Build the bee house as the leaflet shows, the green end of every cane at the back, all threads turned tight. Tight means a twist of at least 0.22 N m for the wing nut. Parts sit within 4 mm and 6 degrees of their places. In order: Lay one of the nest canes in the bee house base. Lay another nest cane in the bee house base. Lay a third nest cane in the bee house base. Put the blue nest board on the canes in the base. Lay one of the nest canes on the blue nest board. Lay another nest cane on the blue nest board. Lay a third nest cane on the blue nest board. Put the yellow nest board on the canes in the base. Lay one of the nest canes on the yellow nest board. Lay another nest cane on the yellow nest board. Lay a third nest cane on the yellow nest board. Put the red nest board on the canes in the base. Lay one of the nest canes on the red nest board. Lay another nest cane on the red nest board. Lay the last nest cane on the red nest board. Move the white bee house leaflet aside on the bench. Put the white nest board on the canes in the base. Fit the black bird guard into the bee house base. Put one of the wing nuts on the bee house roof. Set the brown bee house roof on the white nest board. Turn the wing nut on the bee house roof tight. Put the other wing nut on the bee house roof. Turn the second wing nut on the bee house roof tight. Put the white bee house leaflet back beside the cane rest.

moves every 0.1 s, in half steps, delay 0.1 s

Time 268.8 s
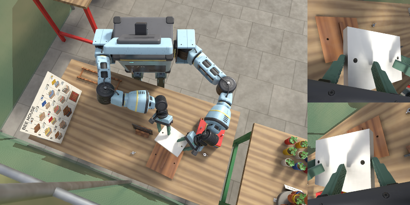C570 R510829321510579439417540538055e429772364 L534831302438579496444460572055e597785377

B500501504
B501503506
B501505509
B501506511
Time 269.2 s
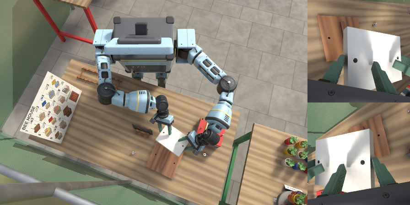C570 R513829321511579439416540537055e432772363 L537831303439579495442460571056e599785378

B502507513
B502508515
B502509516
B502509516
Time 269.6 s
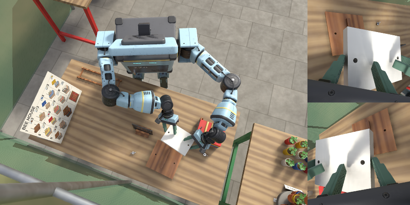C570 R522829322513579440415540533055e439772360 L546831305439579492439460569055e606785383

B502509516
B502508516
B501508515
B501508514
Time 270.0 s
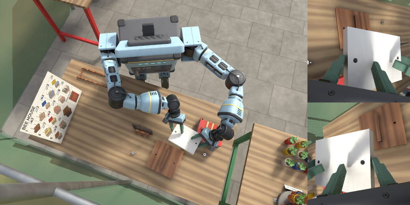C570 R531829323516579441413540530055e446772357 L556831307439579489437460566055e612785387

B501507512
B501505510
B501504508
B501503505
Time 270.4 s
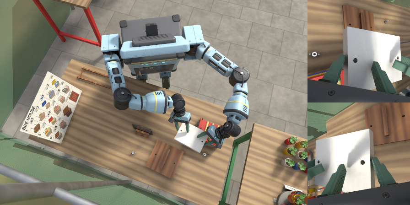C570 R539829324518579441412540526055e453772356 L565831309440579487434460564055e617785391

hold
B500500501
B500501503
B501503506
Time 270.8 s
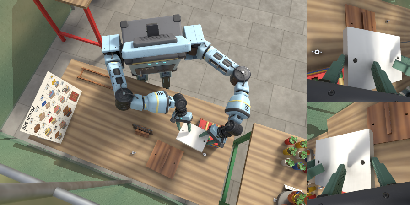C570 R541829325519579441412540525055e455772355 L567831310440579486433460563055e619785393

B501505509
B501506511
B502507512
B502508514
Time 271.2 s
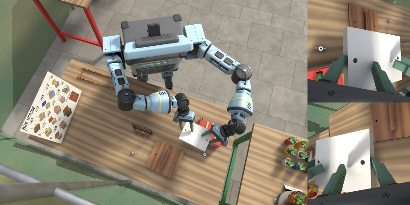C570 R546829326520579442411540523055e459772354 L572831311440579485432460561055e622785395

B502508515
B502509516
B502509516
B502509516
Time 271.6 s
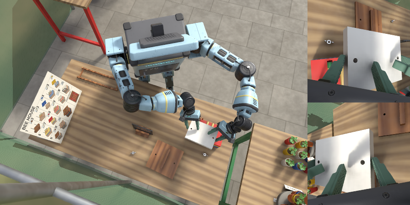C570 R555829328523579443410540519055e467772352 L582831315441579482429460558055e628785401

B501508516
B501508515
B502507513
B502506511
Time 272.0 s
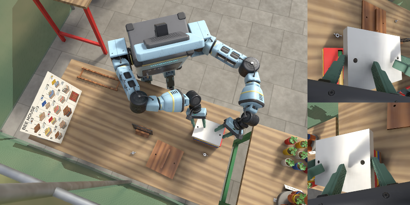C570 R565829331526579444410540515055e475772351 L593831319442579479426460554055e634785407

B501505509
B500503507
B500502504
hold
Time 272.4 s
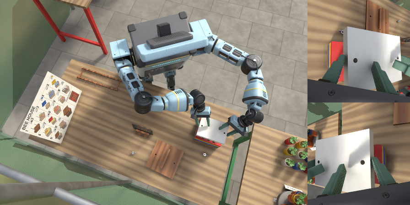C570 R571829333527579445409540512055e481772350 L599831322442579478425460552055e638785412

B501502503
B501503506
hold
hold
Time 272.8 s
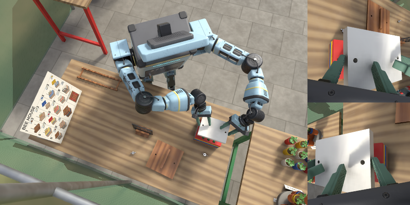C570 R573829333528579445409540511055e483772350 L601831323443579477424460551055e639785413

hold
hold
hold
hold
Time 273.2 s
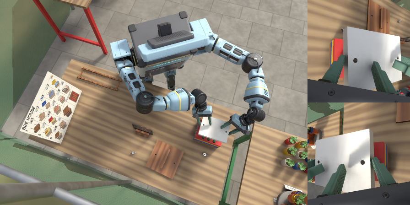C570 R573829333528579445409540511055e483772350 L601831323443579477424460551055e639785413

hold
hold
R506504494 L490504501
R507510492 L493512500
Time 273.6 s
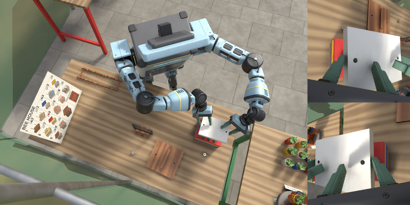C570 R573829333528579445409540511055e483772350 L601831323443579477424460551056e639785413

R507512492 L494516499
R507510492 L494514499
R506506494
hold
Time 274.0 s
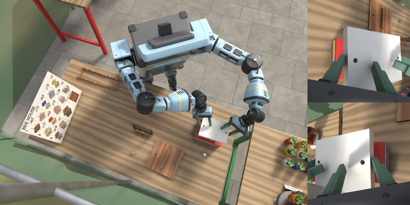C570 R574832333528579445409540511055e483774350 L602834322443579477424460551055e638786412

hold
L491500504
R505498499
R503504499499502497500 L489508503501504503500
R502512501498504499500 L486516504500506504500
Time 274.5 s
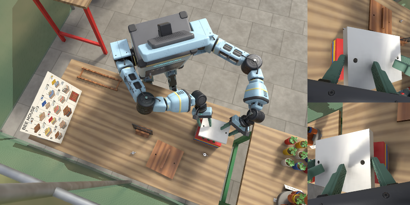C570 R574833333528579445409540511055e484774350 L602834322443579477424460551055e638787412

R501518503497504501500 L486522504500508504500
R502520504498504499500 L486522504501508503500
R503518502 L488522505501506503500
R504516498 L489518503
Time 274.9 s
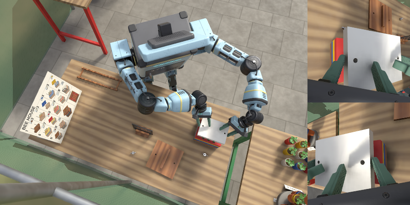C570 R573837334525579444409539515055e485777350 L601839322441578479427459554055e638790411

R504514498 L491514504
R504510498 L491512504
R504504498
hold
